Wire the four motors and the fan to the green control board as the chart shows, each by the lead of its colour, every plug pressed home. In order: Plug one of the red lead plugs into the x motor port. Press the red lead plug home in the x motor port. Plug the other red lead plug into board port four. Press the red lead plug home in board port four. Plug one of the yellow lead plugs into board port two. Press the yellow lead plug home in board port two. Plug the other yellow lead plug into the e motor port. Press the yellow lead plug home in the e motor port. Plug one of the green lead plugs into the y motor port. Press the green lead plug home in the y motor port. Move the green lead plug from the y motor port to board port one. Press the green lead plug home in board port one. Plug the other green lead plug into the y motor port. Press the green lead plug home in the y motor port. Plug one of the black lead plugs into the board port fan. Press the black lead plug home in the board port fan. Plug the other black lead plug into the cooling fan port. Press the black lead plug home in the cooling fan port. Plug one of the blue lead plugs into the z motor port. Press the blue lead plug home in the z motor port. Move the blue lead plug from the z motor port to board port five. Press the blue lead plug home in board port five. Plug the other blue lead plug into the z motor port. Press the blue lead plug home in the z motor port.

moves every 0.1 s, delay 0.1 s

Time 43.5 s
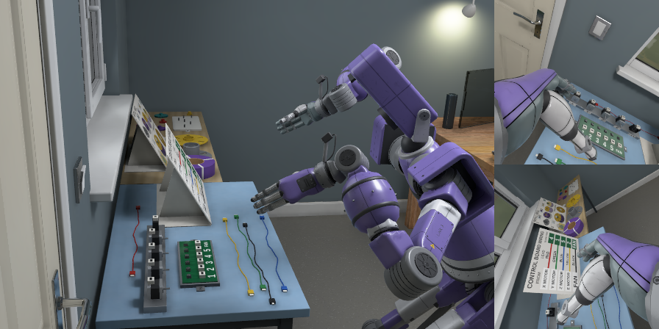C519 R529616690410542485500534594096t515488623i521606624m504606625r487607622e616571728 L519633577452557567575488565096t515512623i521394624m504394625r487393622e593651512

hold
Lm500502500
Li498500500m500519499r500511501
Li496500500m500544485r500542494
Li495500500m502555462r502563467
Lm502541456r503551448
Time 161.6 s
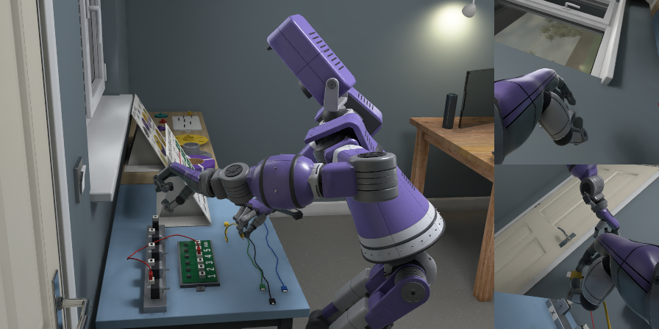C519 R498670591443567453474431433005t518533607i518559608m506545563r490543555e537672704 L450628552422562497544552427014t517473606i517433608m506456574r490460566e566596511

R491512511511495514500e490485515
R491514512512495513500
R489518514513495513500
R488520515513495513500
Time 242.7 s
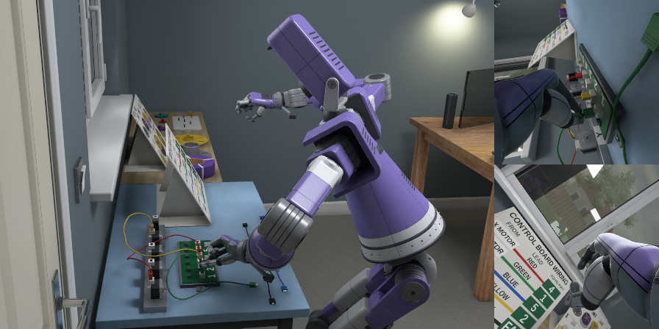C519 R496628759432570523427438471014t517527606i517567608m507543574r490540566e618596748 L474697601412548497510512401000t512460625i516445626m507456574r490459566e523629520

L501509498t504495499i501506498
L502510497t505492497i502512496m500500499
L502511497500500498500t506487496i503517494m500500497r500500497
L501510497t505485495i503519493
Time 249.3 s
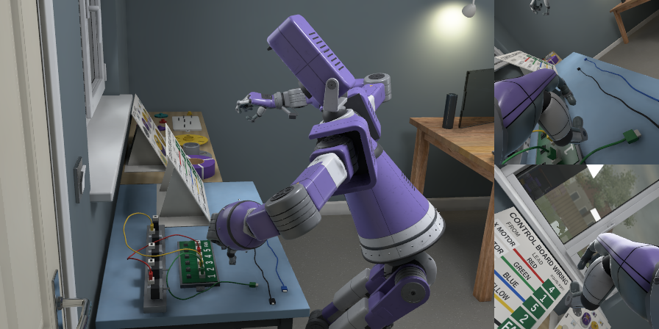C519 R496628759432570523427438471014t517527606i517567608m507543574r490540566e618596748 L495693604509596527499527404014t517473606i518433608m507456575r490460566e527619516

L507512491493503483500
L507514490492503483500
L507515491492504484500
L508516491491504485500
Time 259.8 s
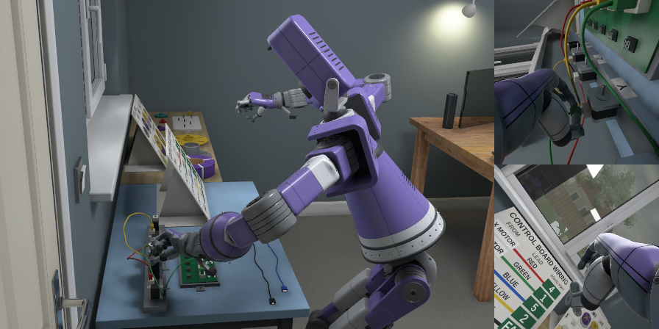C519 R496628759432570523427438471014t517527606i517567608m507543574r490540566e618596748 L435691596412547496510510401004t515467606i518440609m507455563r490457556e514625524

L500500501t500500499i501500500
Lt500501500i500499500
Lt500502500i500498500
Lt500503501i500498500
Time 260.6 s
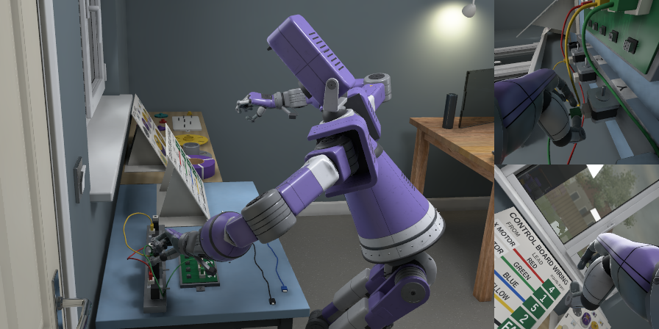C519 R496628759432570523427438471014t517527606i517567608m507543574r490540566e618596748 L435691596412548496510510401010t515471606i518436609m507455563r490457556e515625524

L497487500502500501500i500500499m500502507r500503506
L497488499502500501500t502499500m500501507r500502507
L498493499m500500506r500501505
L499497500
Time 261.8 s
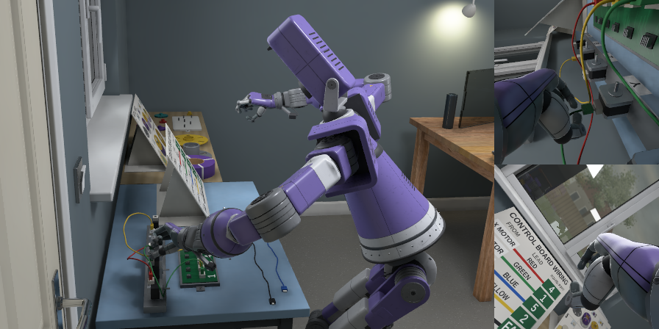C519 R496628759432570523427438471014t517527606i517567608m507543574r490540566e618596748 L435686595412548498510513401003t517466606i518441608m507457574r490460566e517624523

Lt500498500i500505500
L500501500t500497500i500505500
L499502500t500497500
L499503501t500497500i501505499
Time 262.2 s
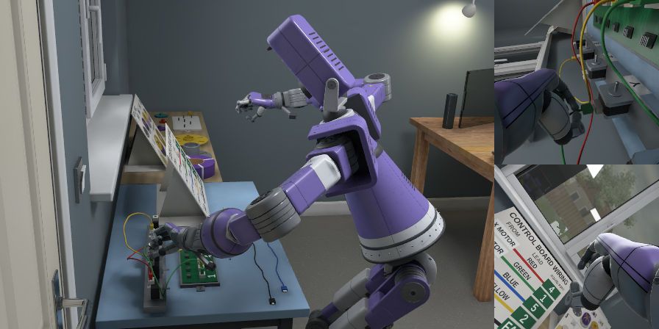C519 R496628759432570523427438471014t517527606i517567608m507543574r490540566e618596748 L435686595412548497510513401000t517464607i519446608m507457574r490460566e517624523

L499504501t500497500i501505498
L500506501t501496500i501505498
L500508500t501495500i500502499
L501509499t501498499i500503498
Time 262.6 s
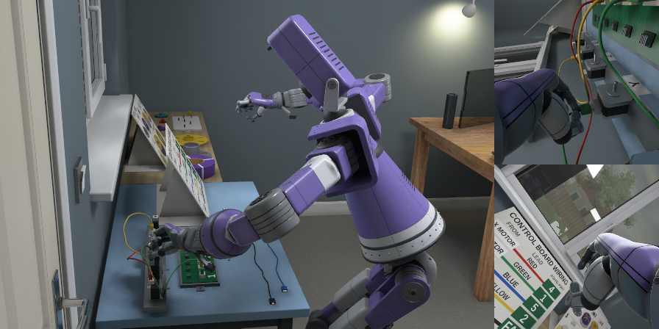C519 R496628759432570523427438471014t517527606i517567608m507543574r490540566e618596748 L434687596412547497510513401000t517462607i519449608m507457574r490460566e516624523

L502511499t501496497i501505496m500500498r500500498
L502513499t502494496i502508495m500500497r500500497
L502514499m500500497
Lm500500497r500500497
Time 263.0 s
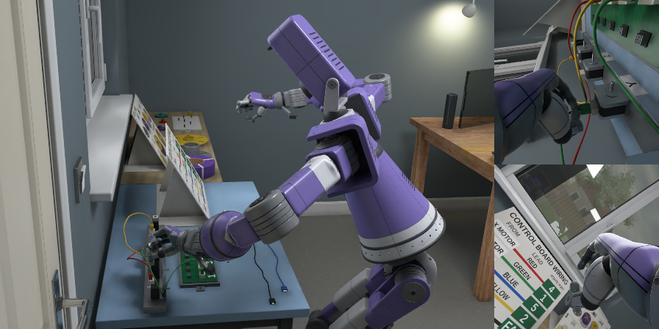C519 R496628759432570523427438471014t517527606i517567608m507543574r490540566e618596748 L434688596411546498510514401000t517460606i520449607m507457572r490460564e516625524

Lm500500497r500500497
Lm500500497
Lm500500497r500500497
Lm500500497
Lm500500497r500499497
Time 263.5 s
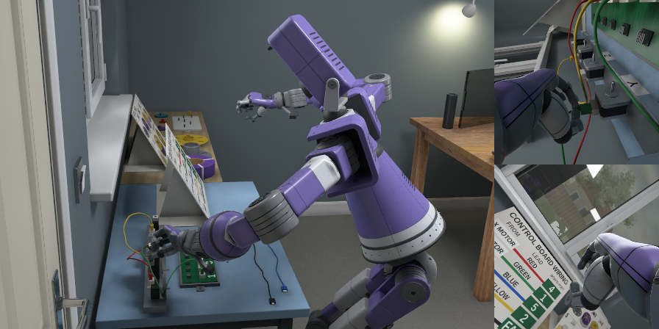C519 R496628759432570523427438471014t517527606i517567608m507543574r490540566e618596748 L434688596411546498510514401000t517460606i521449607m507457567r490460559e516626524

Lm500500497
hold
Lm500499498r500499499
L502507498t501499499i499503498m500500502r500500501
L500502500t500507501i498493500m500500506r500501505
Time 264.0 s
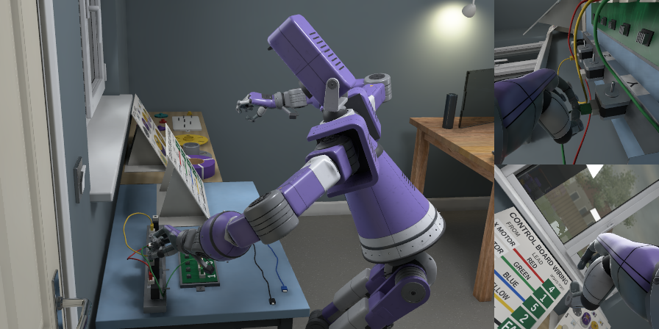C519 R496628759432570523427438471014t517527606i517567608m507543574r490540566e618596748 L434688596411546498510514401000t517460606i521449607m507456564r490459557e516626524

L500501500t500512501i497486501r500501508
Lt500513501i497484501m500500506r500501508
Lt501511501m500500506
L502499500t500505500i499496500r500500502
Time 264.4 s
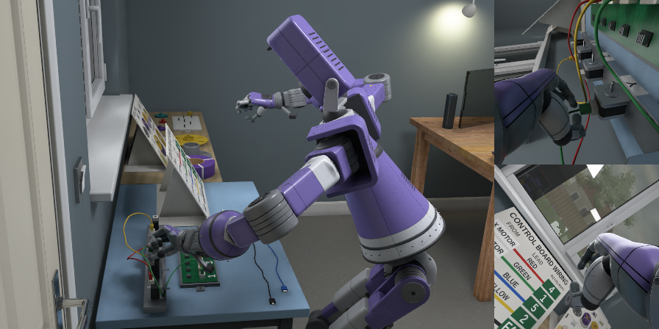C519 R496628759432570523427438471014t517527606i517567608m507543574r490540566e618596748 L434688596412548497510513401009t517470606i518436608m507457570r490460564e516625524

L511494502500500499500t501500500e503492497
L521488505t500498500i500501500
L529482515504500497500
L534480525509500495500
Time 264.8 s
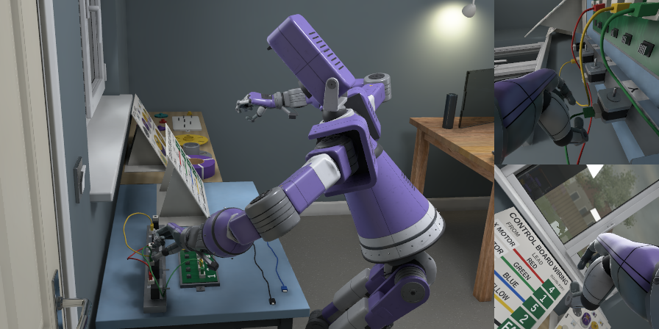C519 R496628759432570523427438471014t517527606i517567608m507543574r490540566e618596748 L438686597412548497510513401015t518474606i517432608m507457575r490460566e517623522

L533482534513499494500
L530486538516498493500
L526492539516497491500
L523495539516497491500e482508512
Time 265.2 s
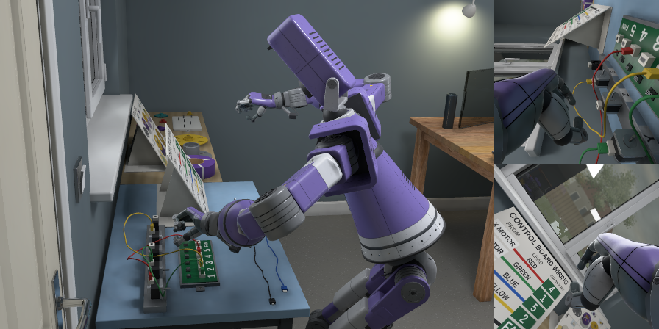C519 R496628759432570523427438471014t517527606i517567608m507543574r490540566e618596748 L452679609417556505513528405014t517473606i517433608m507457575r490460566e518622521

L520498537516497491500
L518499536516497491500
L518501536516497490500
L517502535515496490500
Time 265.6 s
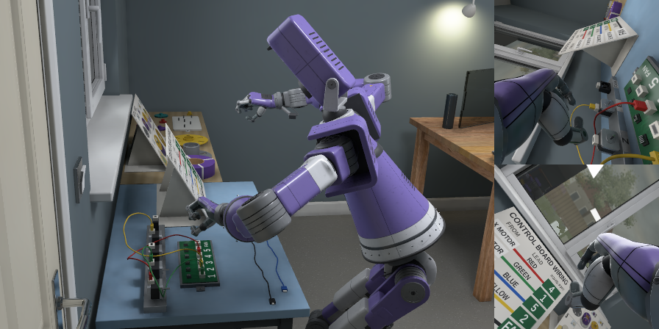C519 R496628759432570523427438471014t517527606i517567608m507543574r490540566e618596748 L461678623424564513522544413014t517473606i517433608m507457575r490460566e511627527

L517504534515496489500e482518522
L516505532515496489500
L515505531514495489500
L515506531514495488500
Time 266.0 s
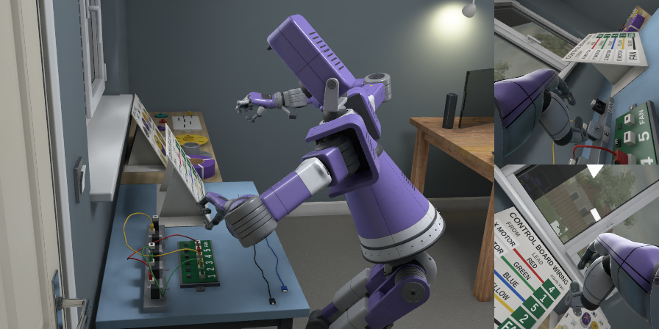C519 R496628759432570523427438471014t517527606i517567608m507543574r490540566e618596748 L469679639435572525536558427014t517473606i517433608m507457575r490460566e504635536

L514506529513494488500
L514507528513494488500e492523527
L514508528512493488500e493522528
L514509527512493487500e496523528
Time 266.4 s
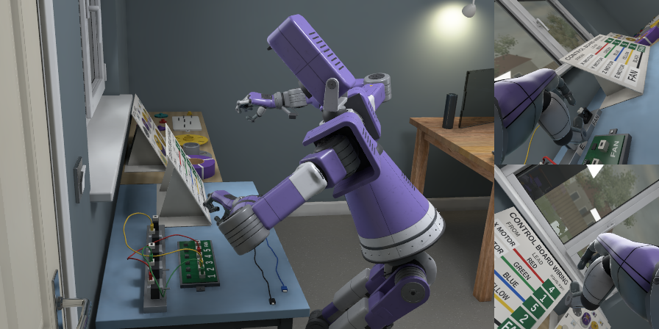C519 R496628759432570523427438471014t517527606i517567608m507543574r490540566e618596748 L476682651446577534552562442014t517473606i517433608m507457575r490460566e501645547

L513509526512493487500e499524527
L513509525511492487500e502524527
L514509524510492487500e504524528
L514510524510491487500e505523528
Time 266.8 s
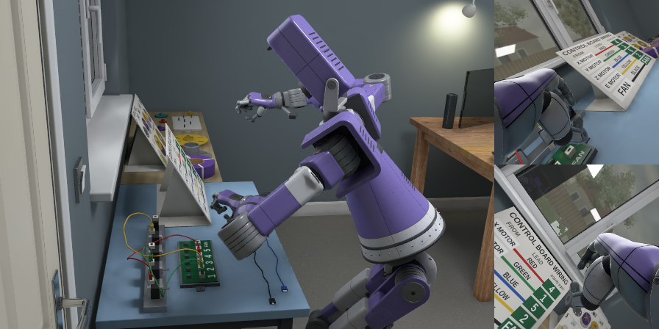C519 R496628759432570523427438471014t517527606i517567608m507543574r490540566e618596748 L482686662457580542569559458014t517473606i517433608m507457575r490460566e501654558

L513512522509491486500
L513511522508491486500
L514512522507490486500
L514513521507490486500
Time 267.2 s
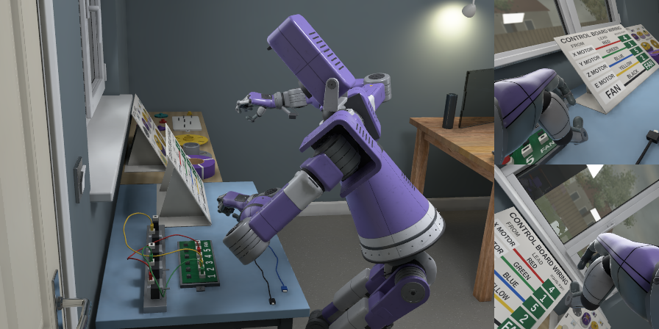C519 R496628759432570523427438471014t517527606i517567608m507543574r490540566e618596748 L489690672468582547585547475014t517473606i517433608m507457575r490460566e504664570

L513513520506490486500e512517527
L513514519505489486500e512515528
L513515519504489486500
L514516519504489485500
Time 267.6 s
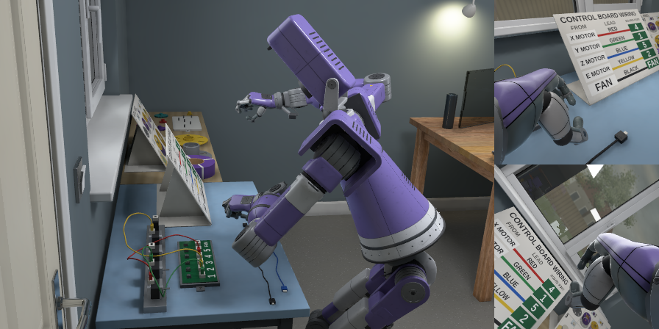C519 R496628759432570523427438471014t517527606i517567608m507543574r490540566e618596748 L494695679477584550594532490014t517473606i517433608m507457575r490460566e509671581

L514517519503489485500
L514517517502489486500
L512515514501490488500
L510511511500492490500e510505519
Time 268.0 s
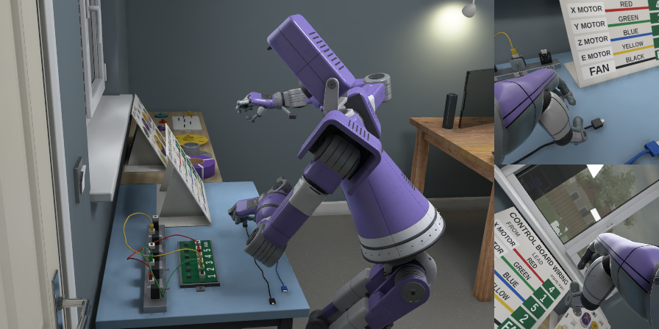C519 R496628759432570523427438471014t517527606i517567608m507543574r490540566e618596748 L501703687488585551599509508014t517473606i517433608m507457575r490460566e518677592

L506507506
L502502502500498498500
hold
L500500500500500500500
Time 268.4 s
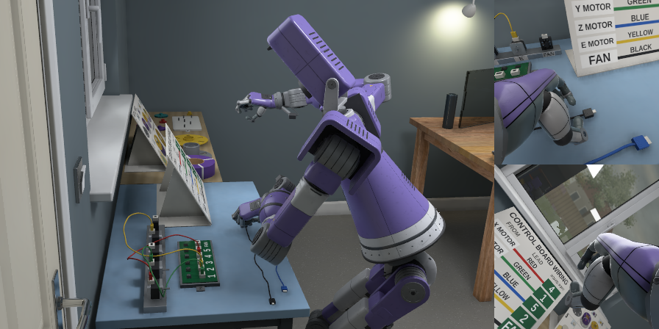C519 R496628759432570523427438471014t517527606i517567608m507543574r490540566e618596748 L504706690492586550599500515014t517473606i517433608m507457575r490460566e521679597

L500502502
L497508508
L494513515
L494514514
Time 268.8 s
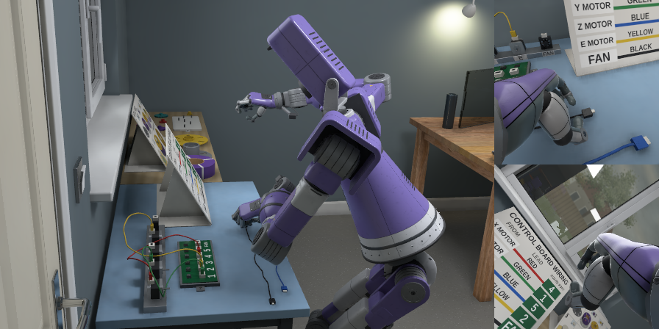C519 R496628759432570523427438471014t517527606i517567608m507543574r490540566e618596748 L504708691492587550599500516014t517473606i517433608m507457575r490460566e521679598

L497512509
L499510504
L500506501
L499503500
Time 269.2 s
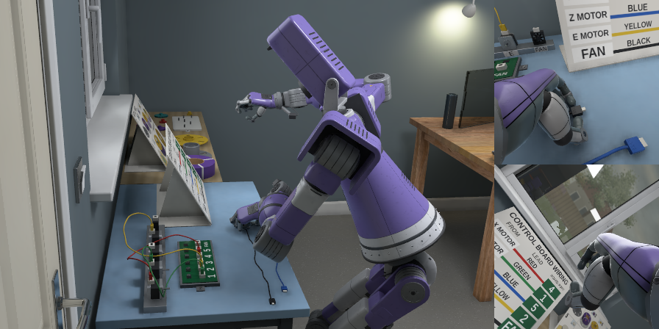C519 R496628759432570523427438471014t517527606i517567608m507543574r490540566e618596748 L502713696492586550599500516014t517473606i517433608m507457575r490460566e522679601

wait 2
Lt500499500i500502500
Lt500496500i501504500
hold
Li501504501
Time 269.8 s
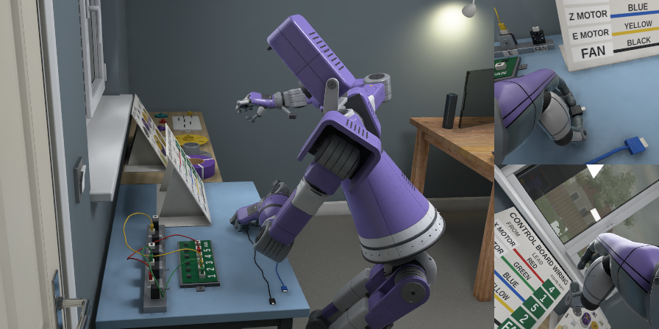C519 R496628759432570523427438471014t517527606i517567608m507543574r490540566e618596748 L502713696492586550599500516011t518471606i518435607m507457575r490460566e523679601

Lt499497501i500504501
Li500504501
Lt499497500i500505500
Lt500499500i500501500
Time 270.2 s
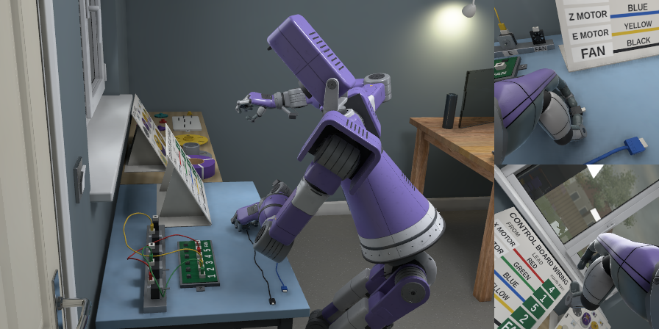C519 R496628759432570523427438471014t517527606i517567608m507543574r490540566e618596748 L502713696492586550599500516006t518469607i518440608m507457575r490460566e523679601

Lt500498498i500503498m500500499r500500499
Lt500494497i501506497m500500497r500500497
Lt500492496i501508496
Lm500500497r500500497
Lt501491496i502509496m500500497r500500497
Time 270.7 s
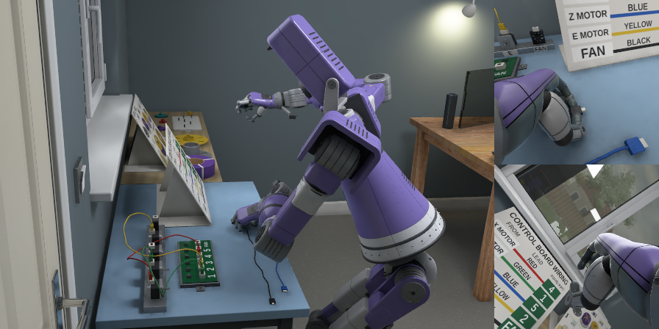C519 R496628759432570523427438471014t517527606i517567608m507543574r490540566e618596748 L502713696492586550599500516004t518467606i518440607m507457572r490460564e523679601

Lm500500497
Lm500500497r500500497
L500499500
L500496500t500492496m500500497r500499497
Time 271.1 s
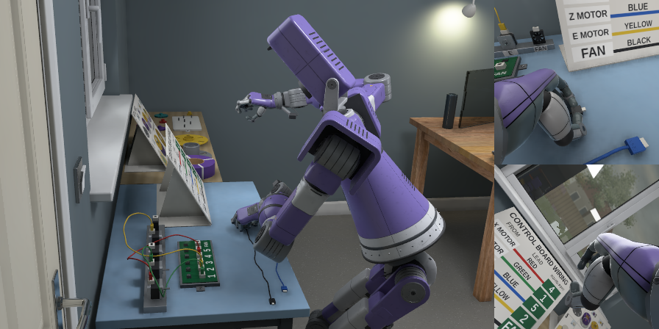C519 R496628759432570523427438471014t517527606i517567608m507543574r490540566e618596748 L502713696492586550599500516004t519467606i519440607m507456568r490460560e523679601

L500491500t500493497i501508496m500500497r500499497e496497501
L500487500t499496498i500506497m500500497e494496501
L500485500t499497499i500505498m500499497r500499498
L500484500
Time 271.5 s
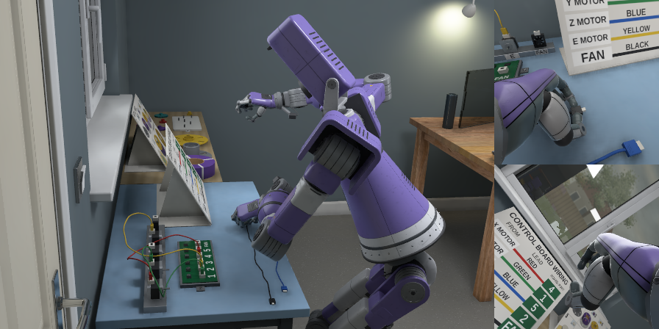C519 R496628759432570523427438471014t517527606i517567608m507543574r490540566e618596748 L502709696492586550599500516004t518467606i518440608m507456565r490459557e521678602

L500489500r500499500
L500496500
hold
hold
L495490496499504506500t501495497i501507496m500500501
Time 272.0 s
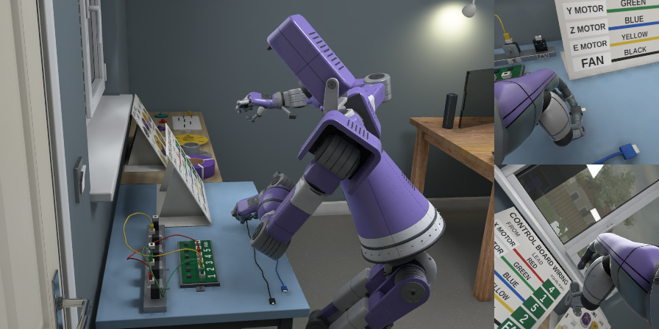C519 R496628759432570523427438471014t517527606i517567608m507543574r490540566e618596748 L502706696492586550599500516005t518467606i518440608m507455563r490458557e521678602

L490480492497507512500t501492496i502509495
L487473488495509516500m500499500e479488487
L488473488495510516500i502510495r500499499e477486487
L488473488494510516500m500500499e478485486
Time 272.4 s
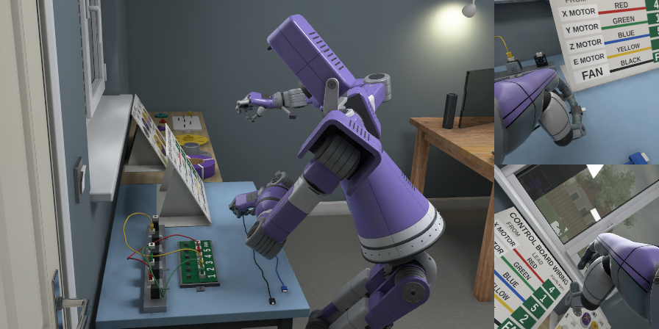C519 R496628759432570523427438471014t517527606i517567608m507543574r490540566e618596748 L499699693484586548599514507005t518467606i519441608m507455564r490458557e516675599

L487472488494509516500e480485487
L487471488494508516500e480484488
L488472487493508516500e480483488
L488472487493507516500e481482488
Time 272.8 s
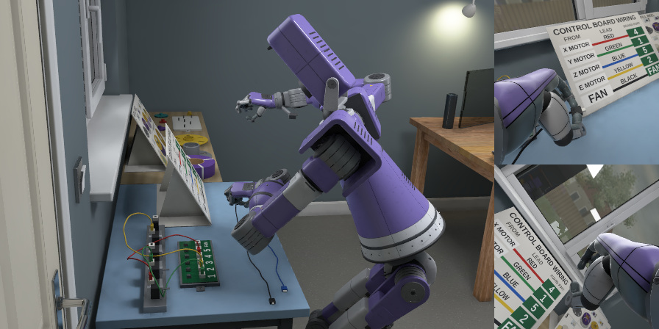C519 R496628759432570523427438471014t517527606i517567608m507543574r490540566e618596748 L493687688470585544593537493005t518467606i519441608m507455563r490457556e507669594

L488472487493506516500e482481489
L488473487492506516500
L488473487491506517500
L489474488491505516500
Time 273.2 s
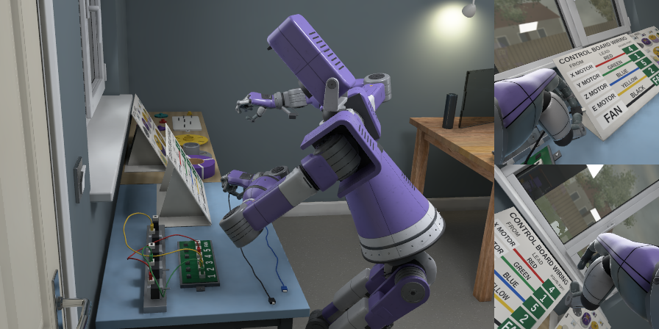C519 R496628759432570523427438471014t517527606i517567608m507543574r490540566e618596748 L487675683454580540580556479005t518467606i519441608m507455563r490457556e499661589

L490475488490505516500e485478490
L490477487489504515500e485477489
L490479487489504515500e487478489
L490483487488503514500e489480489
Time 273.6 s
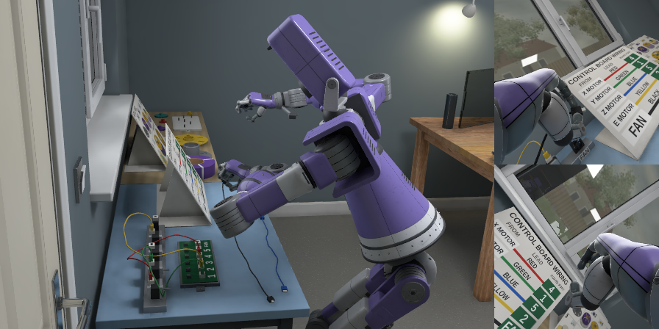C519 R496628759432570523427438471014t517527606i517567608m507543574r490540566e618596748 L482664677439572533563569466005t518467606i519441608m507455563r490457556e493652585

L491488487487503514500e491481489
L493493487486503512500e493482489
L494498487485503511500e494484489
L494505488484503510500e496487490
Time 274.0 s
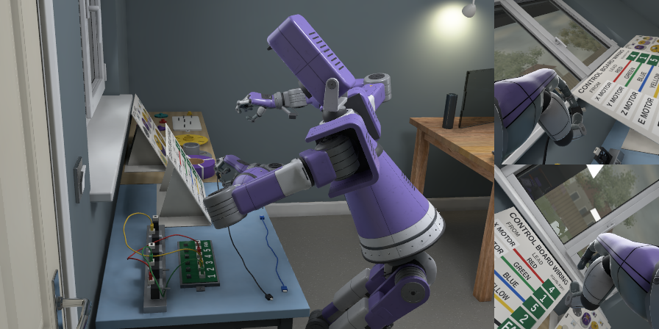C519 R496628759432570523427438471014t517527606i517567608m507543574r490540566e618596748 L478658672426563524546573450005t518467606i519441608m507455563r490457556e488644580

L495511488483503508500e497489491
L497517488483503506500e498491492
L498522488482503505500e499493493
L499527488481503504500e500496494
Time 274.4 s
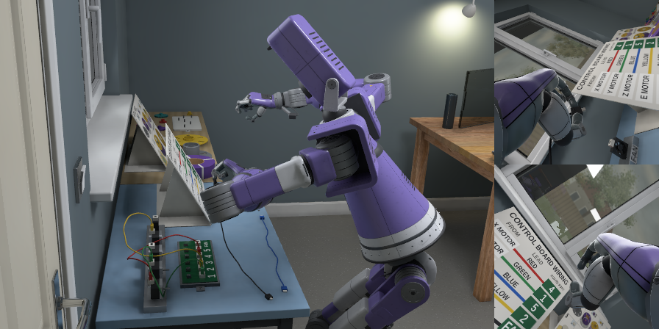C519 R496628759432570523427438471014t517527606i517567608m507543574r490540566e618596748 L475662666419557514534565432005t518467606i519441608m507455563r490457556e487639576

L499529489482504503500e500497495
L499533488482505502500e500497495
L499535487481505502500e500498495
L499537487481505502500t501490495i502511494e501500496
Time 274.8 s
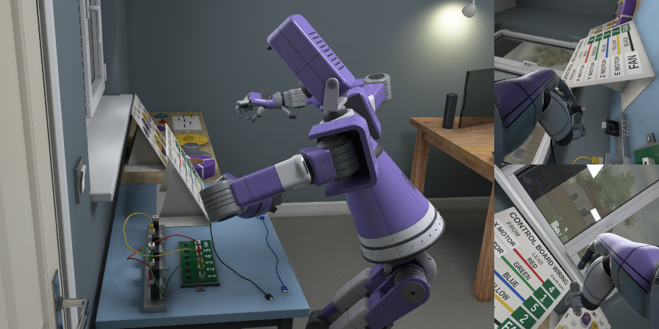C519 R496628759432570523427438471014t517527606i517567608m507543574r490540566e618596748 L474674661416554503527546415005t518467606i519441608m507455563r490457556e487638574

L498539487481506501500t501491496i502510495e501501497
L496541487482506500500i502511494e501500497
L492541486484506500500t501488494i502513493e501500498
L484533488488505500500t501486493i502514491e500497496
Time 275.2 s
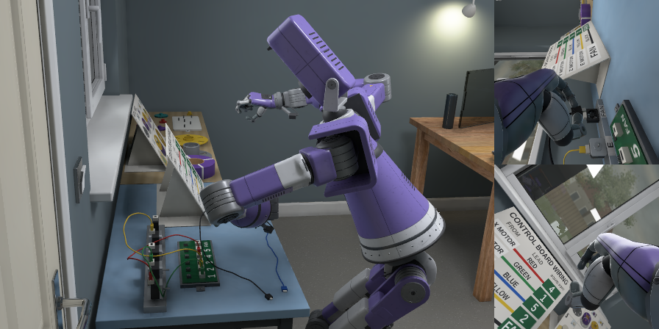C519 R496628759432570523427438471014t517527606i517567608m507543574r490540566e618596748 L473690655414551496518523404005t518467606i519441608m507455563r490457556e487638573

L478522491493503499500t501484492i501516490e499495495
L477510494t502483491i502517489e499494495
L481504496500500500500t502481489i504519488e500495495
L489501498t501484491i503515490e500497497
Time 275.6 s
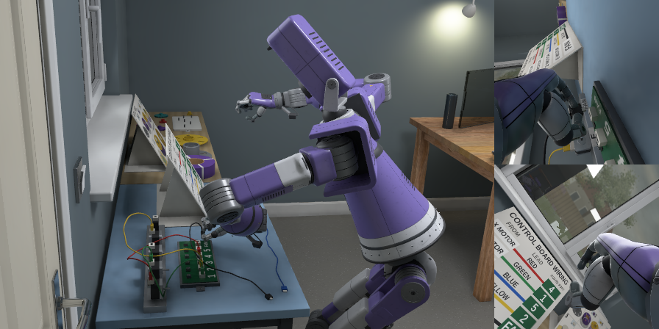C519 R496628759432570523427438471014t517527606i517567608m507543574r490540566e618596748 L465700651414550494513511401005t518467607i518441608m507455563r490457556e487637571

L496500499t500489494i502511493m500499499r500500499
Lt500491495i502509494
L500499500
hold
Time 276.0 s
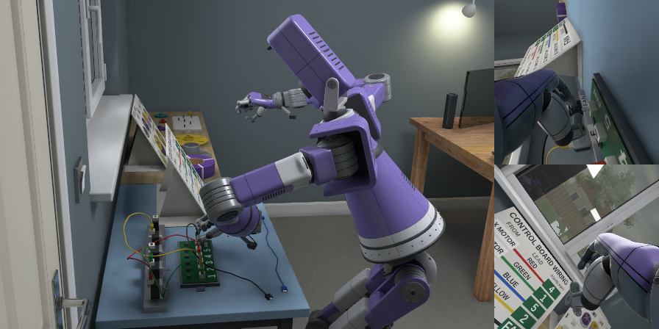C519 R496628759432570523427438471014t517527606i517567608m507543574r490540566e618596748 L462700651414550494513511402005t518467607i518441608m507454562r490457555e487636570

hold
L501501500498497501500
L502502500496495502500
L502502500497496501500
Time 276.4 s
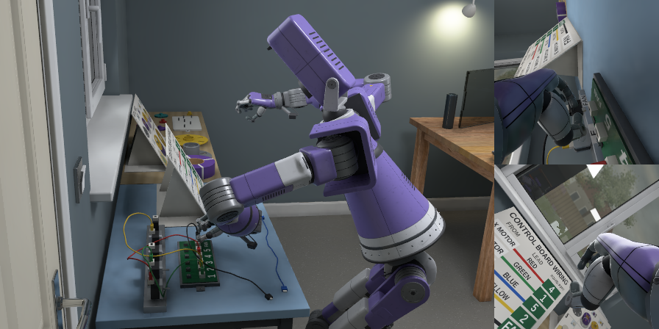C519 R496628759432570523427438471014t517527606i517567608m507543574r490540566e618596748 L462700651414550494514511402005t518467607i519441608m507454562r490457555e487636571

hold
hold
hold
L499500501501498503500
